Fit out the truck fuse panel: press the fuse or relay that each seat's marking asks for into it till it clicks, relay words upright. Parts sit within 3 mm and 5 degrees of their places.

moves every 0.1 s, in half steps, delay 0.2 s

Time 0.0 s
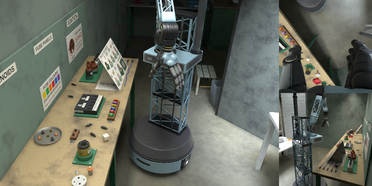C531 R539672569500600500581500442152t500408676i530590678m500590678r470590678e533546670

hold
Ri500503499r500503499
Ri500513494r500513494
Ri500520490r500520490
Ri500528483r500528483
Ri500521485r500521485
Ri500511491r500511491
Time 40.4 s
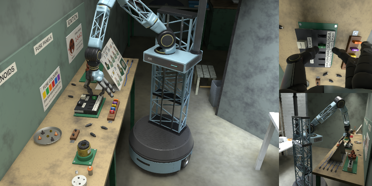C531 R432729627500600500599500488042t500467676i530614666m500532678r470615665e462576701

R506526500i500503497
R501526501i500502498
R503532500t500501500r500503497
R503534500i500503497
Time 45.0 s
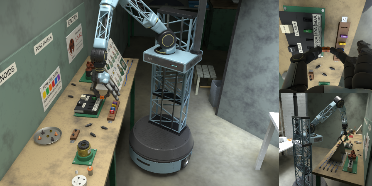C531 R441725611501600500599499488022t500477675i530605672m500523678r470606671e464576691

R449522463i500495502r500496502
R475524482
R493518495i500495502r500495502
hold
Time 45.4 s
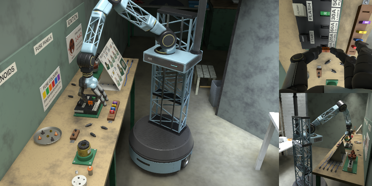C531 R426727601501600500599499487022t500477675i530600674m500523678r470601674e456588685

R500502500
hold
hold
hold
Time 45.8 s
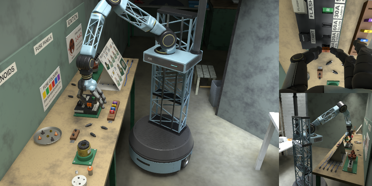C531 R424730599500600500599500488022t500477675i530595676m500523678r470595676e456589684

hold
R500504500
R501510501
R501514501
R503514500500498500500
R501512499
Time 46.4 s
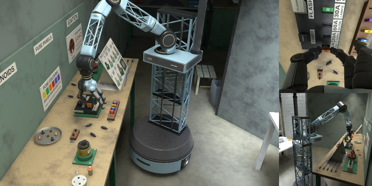C531 R425731599500600500599500487022t500477675i530594676m500523678r470595676e455589684

R500512500
R499512501
R500512500
R500514500
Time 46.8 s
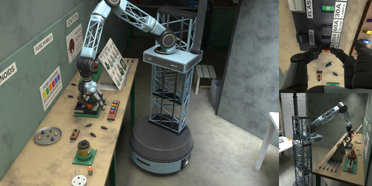C531 R425734599500600500599500488022t500477675i530594676m500523678r470595676e454591683

R500514500
R500510500
hold
hold
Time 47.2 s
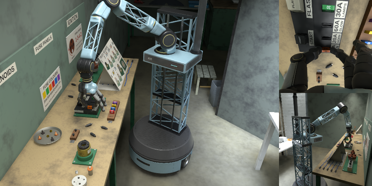C531 R425736599500600500599500488022t500477675i530594676m500523678r470595676e454592682

Rt500511496m500481493
R500506500t500499500m500499500
R500504500m500501500
hold
R500500500t500499500
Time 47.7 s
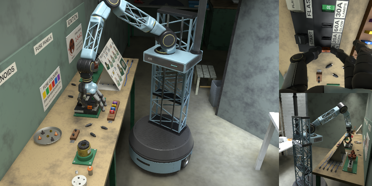C531 R425736599500600500599500488024t500477675i530594676m500524678r470595676e454592682

R500496500m500500499
R500484500t500495500i500502499m500504500r500502499
R503472500t500490500i500515492m500507500r500515492
R510466499t500491500i500517491r500520489
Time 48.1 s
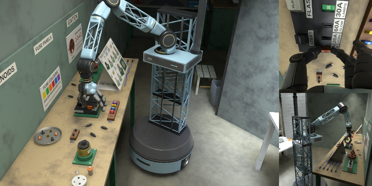C531 R425736599500600500599500488027t500475675i530594676m500526678r470595676e454592682

R517468498t500495500i500516490m500503500r500519488e511480509
R531480496i500515489r500515489e511482503
R541494494i500513491r500510492e514484495
R534510496r500507494e509496489
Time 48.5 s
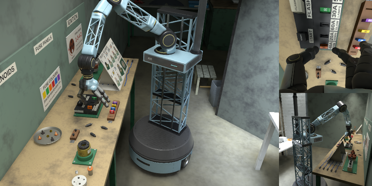C531 R427729599500600500599500488042t500466676i530612667m500532678r470615665e456588684

R517522498i500505496e499506490
R504526499i500502498e492514491
R501526499
R504530499t500500501
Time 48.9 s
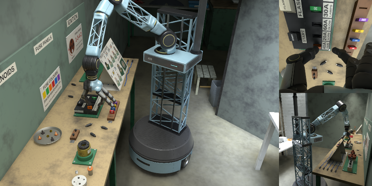C531 R433732598500600500599500488042t500466675i530623658m500532678r470624658e458587682

R503534500
R503530500
hold
hold
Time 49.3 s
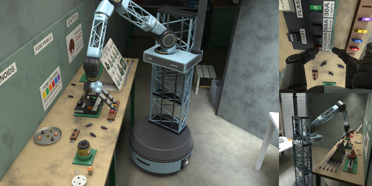C531 R432733598497600500599503488041t500467674i530624657m500532678r470624657e458587680

R503516500t500499503
R506502500t500498503
R508484500
R518468502t500499502
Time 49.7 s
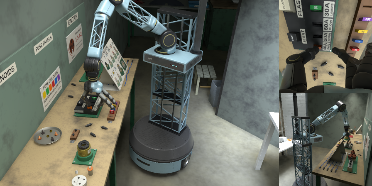C531 R433733598497600500599503488041t500467675i530624657m500532678r470624657e459587680

R542468507t500501500
R568482511t500501499
R586498510
R592508511
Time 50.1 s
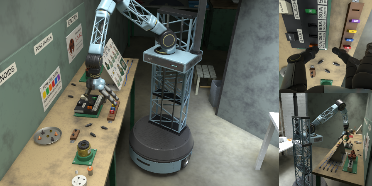C531 R439728599500600500599500488042t500466677i530624657m500532678r470624657e461583683

R587518512
R573528511
R546540506
R521546502
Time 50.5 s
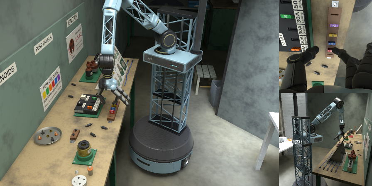C531 R457730601499600500599501488042t500467676i530624657m500532678r470624657e468576680

R506540500e484524482
R501528501e486520491
R499514501
R500506500
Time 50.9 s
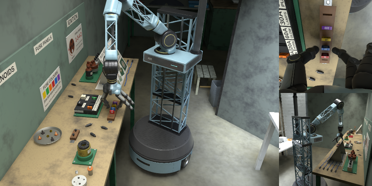C531 R462739602500600500599500488042t500467676i530624657m500532678r470624657e468579674

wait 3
Rt500504499m500497500
R501502501t500508499m500494500
Rt500511500m500490500
Rt500505500m500490500
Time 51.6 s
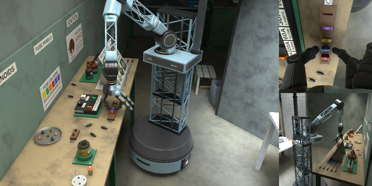C531 R462740602500600500599500488042t500467676i530624657m500532678r470624657e467581674

Rt500504500m500495500
Rt500504499m500495498
Rt500513496i500494505m500482493r500494505
Rt500521492i500493506m500470487r500493506
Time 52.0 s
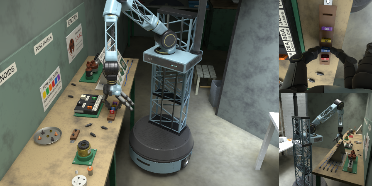C531 R462740602500600500599500488026t500474676i530624657m500524678r470624657e467581674

Rt500522491i500492506m500468485r500492506
Rt500523490i500492506m500466484r500492506
Ri500492506r500492506
Rt500522491i500492505r500492505
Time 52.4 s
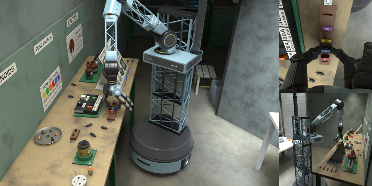C531 R462740602500600500599500488022t500477675i530618662m500522678r470618662e467581674

R500492500i500492505r500492505
R500476500i500492505r500492505
R494454503i500492505r500492505
R483432508i500492505r500492505
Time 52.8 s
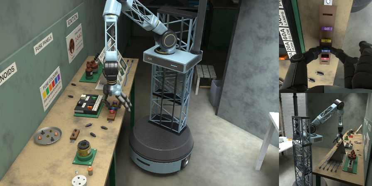C531 R462740602500600500599500488022t500477675i530609668m500523677r470609669e467580674

R460432518i500492504r500493504
R429452533
R406478543
R396496547
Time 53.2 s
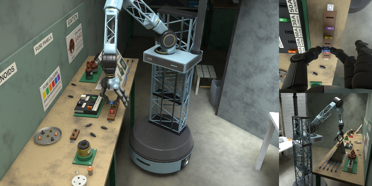C531 R458728604500600500599500488022t500477675i530599675m500523677r470599675e470574682

R399506547e460526548
R404512543e462530541
R425520534e469528526
R458526520e480522508
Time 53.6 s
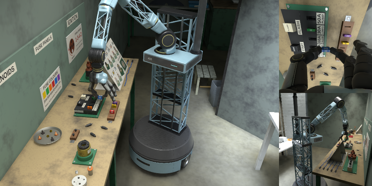C531 R438725613501600500599499488022t500477675i530596676m500523677r470597676e463577693

R486522505e489514497
R494512500
R499504501
hold
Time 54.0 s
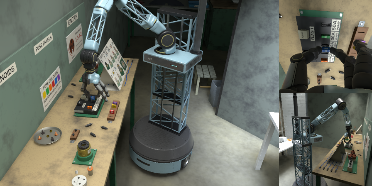C531 R427730618501600500599499488022t500477675i530596676m500523677r470597676e458582697

hold
hold
R500500500
hold
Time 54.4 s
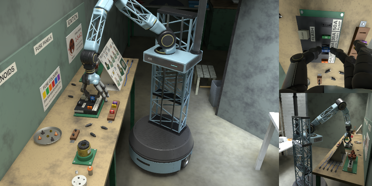C531 R427731618500600500599500488022t500477675i530596676m500523677r470597676e458582696

hold
R500504500500502500500
R500508500500504500500
R500512500
R500514500
R501514499
R500514497
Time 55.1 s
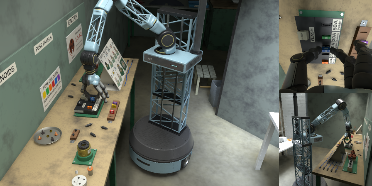C531 R427732618500600500599500486022t500477675i530596676m500523677r470597676e457583696

R501512499
R500512500
R499512501
R499514501
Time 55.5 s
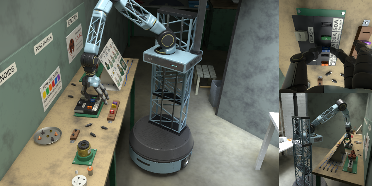C531 R427735618500600500599500487022t500477675i530596676m500523677r470597676e456584694

hold
hold
hold
Rt500511496i500499500m500482494
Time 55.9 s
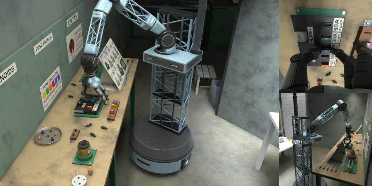C531 R427736618500600500599500487022t500477675i530596676m500523677r470597676e456585694

R500506500t500499500i500501500m500499500
R500504500i500501500m500501500
hold
R500500503t500500499i500499500
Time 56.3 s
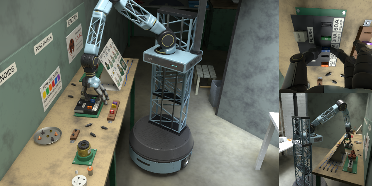C531 R427736618500600500599500487025t500476675i530596676m500524678r470597676e456585694

R500494503t500499500m500500499
R500484500t500495500i500502499m500504500r500502499
R500472500t500491500i500515492m500507500r500514492
R507466499i500520489r500520487
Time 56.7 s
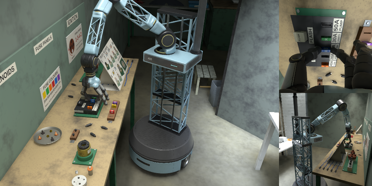C531 R427736618500600500599500487028t500474675i530596676m500526678r470597676e456585694

R519468496t500495500i500518488m500503500r500520487
R534480496i500513490r500514489
R543494496i500508493r500509493
R533510497i500511491r500505495
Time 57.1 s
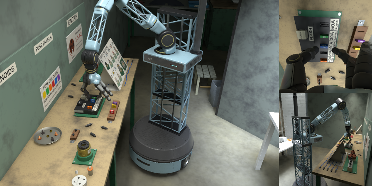C531 R428730618500600500599500487041t500467675i530615665m500531678r470615665e459581696

R517522498
R504526499i500505496
R501526499i500503497r500503497
R503530500t500500501r500503497
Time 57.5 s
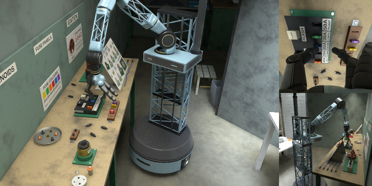C531 R435732617500600500599500487042t500466675i530623659m500531678r470620661e461579693

R503534500i500501499r500503497
R503530500t500500502
Rt500499503r500506494
Rt500498503
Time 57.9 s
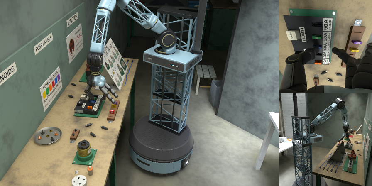C531 R435733617497600500599503486040t500468674i530625657m500531678r470618663e461579691

hold
R504526499t500497503
R503516500t500497504
R504502499
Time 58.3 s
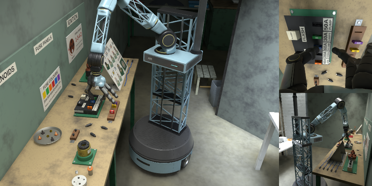C531 R435733617496600500599504486040t500468674i530625657m500531678r470619662e462579690

R507486499e489504526
R516470496t500498502e499492525
R540468493t500500499e512480510
R566482485t500501498e523476490
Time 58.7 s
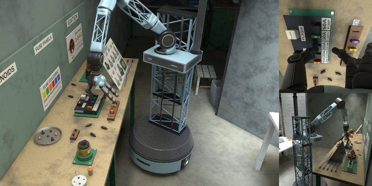C531 R436731617499600500599501487043t500465678i530625657m500531678r470619662e462579692

R584500479e527480473
R590508479500498500500
R584518482
R570528484
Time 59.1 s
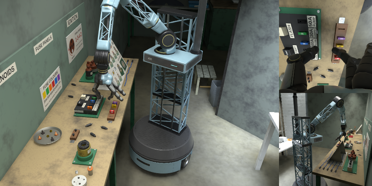C531 R450728613500600500599500487042t500466676i530625657m500531678r470619662e467574690

R543540490
R520546498
R504540499
R501528499
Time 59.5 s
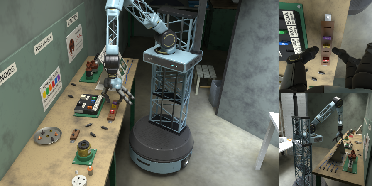C531 R462735611499600500599501487042t500466676i530625657m500531678r470619662e470573681

R500514500
hold
R500502500
hold
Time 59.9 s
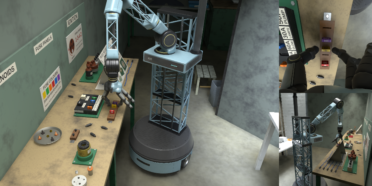C531 R463740611500600500599500487042t500466676i530625657m500531678r470619662e469577678

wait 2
Rt500504500m500497501
R501500501t500508500m500494501
Rt500511500m500491500
Rt500506500m500494500
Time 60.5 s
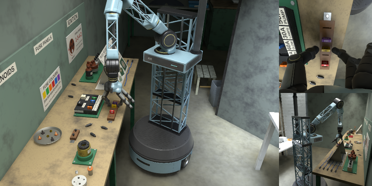C531 R463740610500600500599500487039t500468676i530625657m500530678r470619662e468577677

Rt500506500m500494500
Rt500504499i500499501m500493498
Rt500513495i500495504m500480492r500502498
Rt500520491i500493506m500469485r500499501
Rt500521491i500493506m500468485r500495504
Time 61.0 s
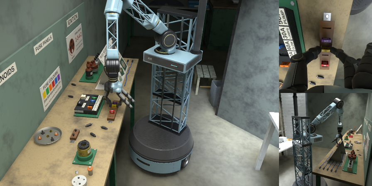C531 R463740611500600500599500487025t500475677i530625657m500524679r470619662e469577677

Rt500522491i500492506m500466485r500494504
Ri500492506m500466484r500494504
Rt500522491i500492506r500494504
R500492500i500492505r500492505
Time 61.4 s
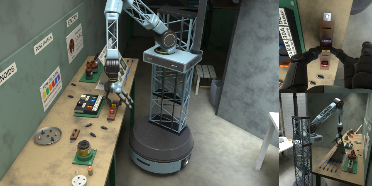C531 R463740611500600500599500487022t500477675i530615665m500523678r470612667e469577677

R500478500i500492505
R494456500
R483434499i500494503r500496502
R458432498
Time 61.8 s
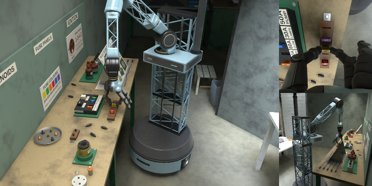C531 R463737611500600500599500487022t500477675i530605671m500523678r470604672e469576678

R425452496i500495502r500496502
R401478493i500495502r500496502e459528535
R390496493e449542528
R391506494i500496502r500497501e453546517
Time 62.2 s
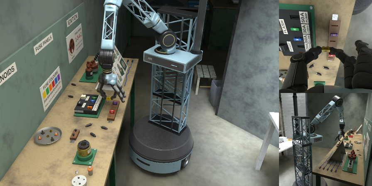C531 R452725610499600500599501488022t500477675i530599674m500523678r470601674e470571687

R397514495500500500500e456546508
R420520496r500498501
R455526498r500498501
R485522498
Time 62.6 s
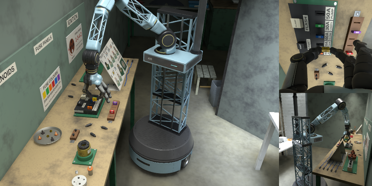C531 R432726609501600500599499488022t500477675i530595676m500523678r470597675e460581691

R497512497
hold
hold
hold
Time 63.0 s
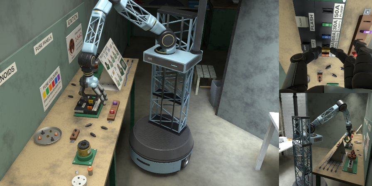C531 R426730609500600500599500488022t500477675i530594677m500523678r470595676e456586690

hold
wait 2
R501504501
R501510501
R500514500
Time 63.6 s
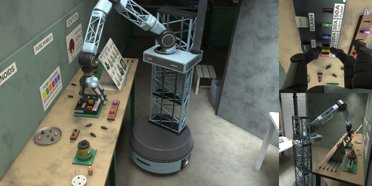C531 R426730609500600500599500488022t500477675i530594677m500523678r470595676e456586690

R500514500
R500512500
R501512499
R501512499
